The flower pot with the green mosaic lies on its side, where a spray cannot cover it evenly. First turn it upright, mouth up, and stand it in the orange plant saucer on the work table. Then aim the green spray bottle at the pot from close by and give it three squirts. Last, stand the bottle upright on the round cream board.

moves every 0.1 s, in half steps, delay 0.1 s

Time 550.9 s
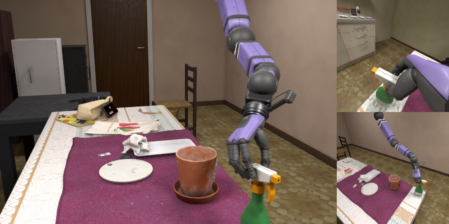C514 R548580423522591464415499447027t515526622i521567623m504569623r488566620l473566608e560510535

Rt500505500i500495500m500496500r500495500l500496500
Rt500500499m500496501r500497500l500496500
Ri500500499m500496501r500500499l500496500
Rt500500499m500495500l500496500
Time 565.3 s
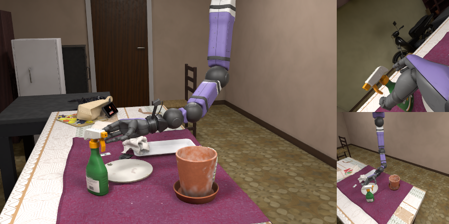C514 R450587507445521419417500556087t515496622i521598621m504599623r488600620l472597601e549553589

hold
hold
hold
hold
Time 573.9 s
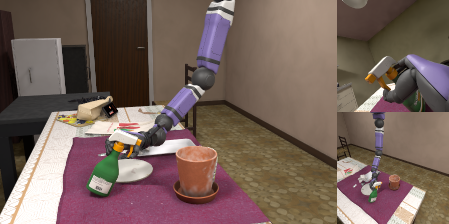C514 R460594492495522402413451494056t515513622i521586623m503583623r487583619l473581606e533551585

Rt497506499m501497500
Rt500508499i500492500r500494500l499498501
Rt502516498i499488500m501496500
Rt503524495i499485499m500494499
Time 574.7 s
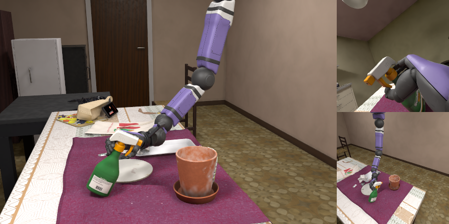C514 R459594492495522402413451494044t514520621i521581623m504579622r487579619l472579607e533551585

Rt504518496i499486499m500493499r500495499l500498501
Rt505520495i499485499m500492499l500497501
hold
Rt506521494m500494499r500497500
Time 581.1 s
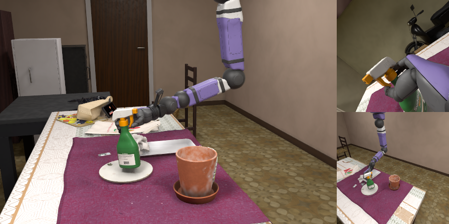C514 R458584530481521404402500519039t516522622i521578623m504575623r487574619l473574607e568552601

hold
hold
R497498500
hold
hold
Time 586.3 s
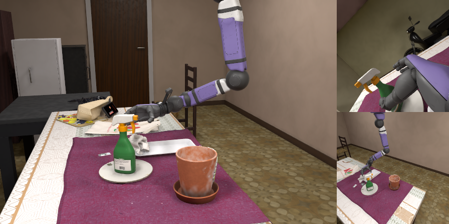C514 R465586556479520404402491520089t515495622i521599620m504601623r487600619l472599600e570552589

hold
hold
hold
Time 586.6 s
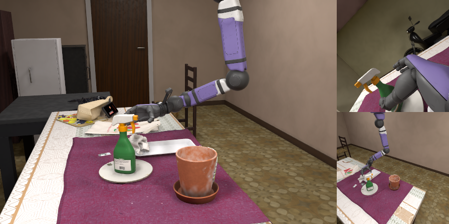C514 R465586556479520404402491520089t515495622i521599620m504601623r487600619l472599600e570552589

hold
hold
hold
hold
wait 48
done
